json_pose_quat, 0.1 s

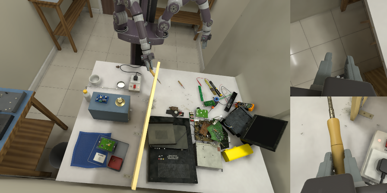R 439 113 152, 57 33 -75, 53 -85 3, 23. L 103 604 182, 16 28 -95, 87 -48 0, 26. Base. Camera 1250 54 1058, -51 4 -86, -8 99 9
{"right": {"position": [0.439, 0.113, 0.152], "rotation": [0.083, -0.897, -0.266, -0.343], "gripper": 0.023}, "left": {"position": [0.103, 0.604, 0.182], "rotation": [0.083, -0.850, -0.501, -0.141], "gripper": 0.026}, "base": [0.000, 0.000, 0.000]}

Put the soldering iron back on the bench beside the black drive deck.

{"right": {"position": [0.474, 0.151, 0.131], "rotation": [0.091, -0.902, -0.244, -0.344], "gripper": 0.000}, "left": {"rotation": [0.082, -0.850, -0.501, -0.141]}}
